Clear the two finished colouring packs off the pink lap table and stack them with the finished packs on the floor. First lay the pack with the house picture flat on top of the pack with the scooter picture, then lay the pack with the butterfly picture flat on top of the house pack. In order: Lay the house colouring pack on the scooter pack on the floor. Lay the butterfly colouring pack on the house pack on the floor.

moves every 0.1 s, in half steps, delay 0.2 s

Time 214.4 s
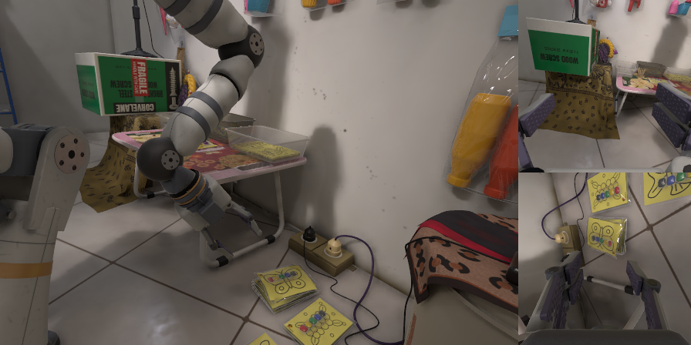C519 R490580369554579530432562461060e486489394 L286515439568507573573489432120e256458356

hold
hold
hold
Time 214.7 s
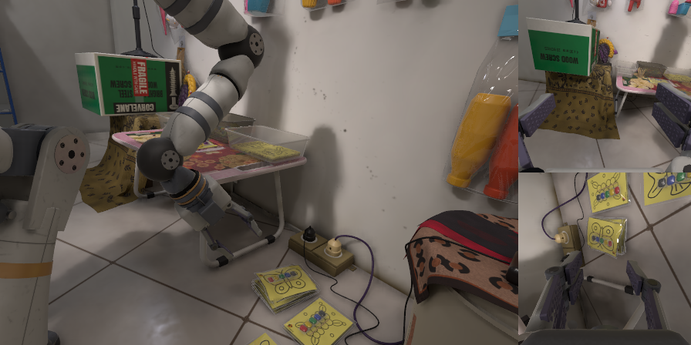C519 R490580369554579530432562461060e486489394 L286515439568507573573489432120e256458356

done
